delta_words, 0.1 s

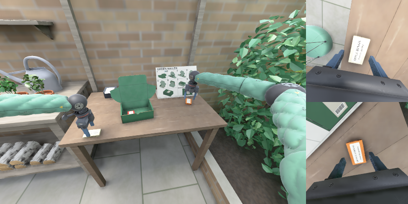R 337 532 832, -1 100 1, 96 1 -28, 71. L -397 530 457, -2 100 0, -17 0 99, 76. Base. Head -9 34. Camera 1384, 0 57 82, 100 0 0

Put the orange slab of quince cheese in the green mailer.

R down 4 away 1 L right 0 tipaway 0 B500500500 E500500
